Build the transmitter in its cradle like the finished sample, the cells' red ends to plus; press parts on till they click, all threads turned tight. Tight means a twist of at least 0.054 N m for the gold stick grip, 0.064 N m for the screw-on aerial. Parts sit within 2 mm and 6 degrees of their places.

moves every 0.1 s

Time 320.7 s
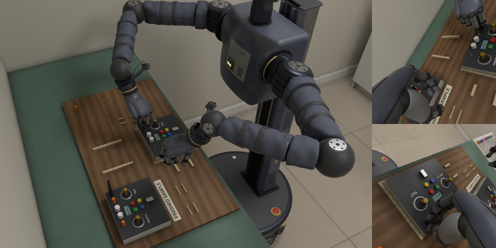C544 R462739498490599513564516425003t511537624i524554625m506556625r490541558l479540552e451672584 L496721435500600500599500483023t515472625i523434626m507434625r490460566l478461560e591668394

R499500499499549500500t507516494i498492496m499491496 Le500498500
R499499499500545500500t509517494i498492496e503481513
R499499499500536500500t510517494i498492497m500490496r500501499l500501499
R499499499500520500500t511517494
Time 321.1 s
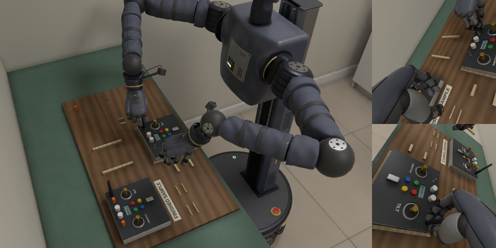C544 R462739498498599516512516402002t510538623i524554625m506557625r490542556l478542551e452665590 L496721435500600499599500483023t515472625i523434626m507434625r490460566l478461560e591668394

Rt512517494m500489495r500501499
R500499499500501500500i497491496
hold
Rt508511497i498495498m499493497
Rt501502500i500499500m500499500
Rt500499500i500502500m500502500
Rt501498500i500503500m501503500
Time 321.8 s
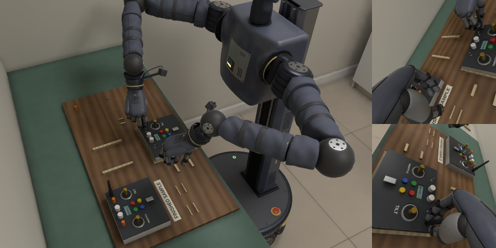C544 R462739498499599515510515402004t509537624i525554625m506557626r490543556l478542551e452665590 L496721435500600499599500483023t515472625i523434626m507434625r490460566l478461560e591668394

R500500500t501497500i500504500m500504500
Rt502494500i500508500m500506500r500499502l500499501
Rt504494500i500508500l501497503
Rt504496501i499505500r500498506l500499504
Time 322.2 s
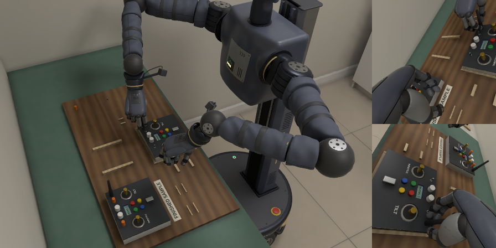C544 R462739498499599516510516402016t511531624i525562625m506563625r490542557l478541552e452665590 L496721435500600499599500483023t515472625i523434626m507434625r490460566l478461560e591668394

Rt504499501r500499504l501498504
Rl501499505
Rr500500502l501499504
Rr500500502l500500503
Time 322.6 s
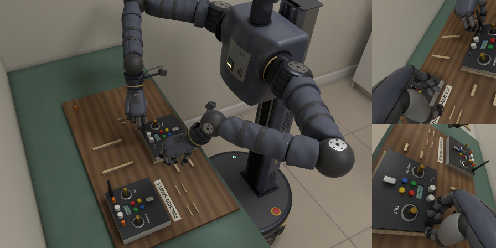C544 R462739498499599516510516402019t515530625i524564625m506564625r490541562l479539557e452665590 L496721435500600499599500483023t515472625i523434626m507434625r490460566l478461560e591668394

Rr500500502
Rr500500502l500500502
Rr500500502
Rr500500502
R500500500500494500500
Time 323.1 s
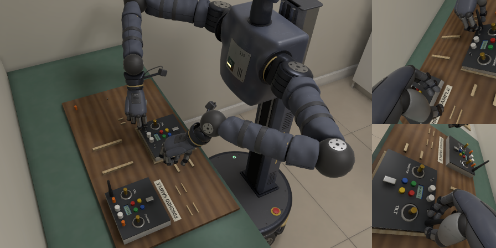C544 R462739498499599516510516402019t515530625i524564625m506564625r490541565l478539560e452665590 L496721435500600499599500483023t515472625i523434626m507434625r490460566l478461560e591668394

R500499501500477500500
R501498501500463500500e498520495
R500498500500456500500 Le500498500
R500499501500451500500
